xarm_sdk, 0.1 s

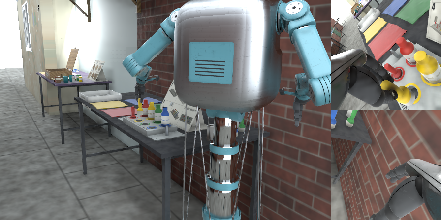R 250 -240 180, 0 0 -100, 98 18 0, 96, tips 15 -12 123, 21 106 124, 4 106 125. L 267 676 174, 0 0 -100, -49 -87 0, 15, tips 14 -29 124, 21 -59 126, 4 -60 125. Base. Camera -1187 -489 532, 81 54 -22, 56 -83 0
right.set_servo_cartesian([250.1, -240.4, 179.8, -179.9, 0.2, 100.1])
right.set_gripper_position(850)
right.move_thumb(15.0, -12.0, 123.1)
right.move_index(21.2, 105.6, 124.2)
right.move_middle(4.0, 106.3, 125.3)
left.set_servo_cartesian([267.1, 676.1, 173.8, 179.8, 0.0, -29.2])
left.set_gripper_position(131)
left.move_thumb(14.4, -29.3, 124.5)
left.move_index(21.4, -58.6, 125.9)
left.move_middle(4.3, -59.5, 124.9)
base.move(0.0, 0.0, 0.0)

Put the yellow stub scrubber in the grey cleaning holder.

right.set_servo_cartesian([250.1, -240.5, 179.9, -179.9, 0.2, 100.1])
left.set_servo_cartesian([276.2, 693.2, 156.8, 180.2, 0.0, -29.2])
left.set_gripper_position(1)
left.move_thumb(15.4, -39.1, 122.3)
left.move_index(20.7, -51.6, 123.7)
left.move_middle(4.7, -56.4, 124.3)
